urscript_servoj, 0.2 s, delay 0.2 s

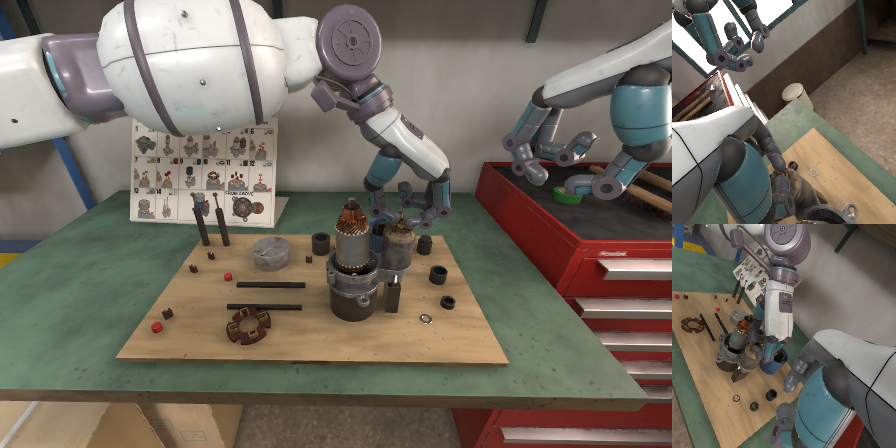R joints 4 110 58 127 106 -65 24, 570 -239 297, 0 0 -100, 84 53 0, 7, tips 24 39 134, 26 78 136, 9 54 93. L joints 139 28 -90 99 121 -66 -32, 652 -91 198, 1 7 -100, 17 98 7, 0, tips 23 -44 133, 27 -72 135, 9 -53 90. Torso joints 324. Base. Camera 256 2 436, 86 2 -52, 2 -100 0
servoj([0.0757, 1.9226, 1.0171, 2.2124, 1.8528, -1.1382, 0.4104]) # right
rq_move(241) # right
set_thumb([0.024, 0.039, 0.134]) # right
set_index([0.026, 0.078, 0.136]) # right
set_middle([0.009, 0.054, 0.093]) # right
servoj([2.4264, 0.4949, -1.5729, 1.7225, 2.1105, -1.1556, -0.5558]) # left
rq_move(255) # left
set_thumb([0.023, -0.044, 0.133]) # left
set_index([0.027, -0.072, 0.135]) # left
set_middle([0.009, -0.053, 0.090]) # left
set_torso([0.324])
set_base([0.000, 0.000, 0.0000])

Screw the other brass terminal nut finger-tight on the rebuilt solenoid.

servoj([0.0767, 1.9235, 1.0182, 2.2127, 1.8545, -1.1386, 0.4115]) # right
servoj([2.3498, 0.3939, -1.4973, 1.5599, 2.2580, -1.4318, -1.0099]) # left
set_thumb([0.025, -0.052, 0.129]) # left
set_index([0.028, -0.065, 0.132]) # left
set_middle([0.009, -0.054, 0.083]) # left
set_base([0.000, 0.000, 0.0003])
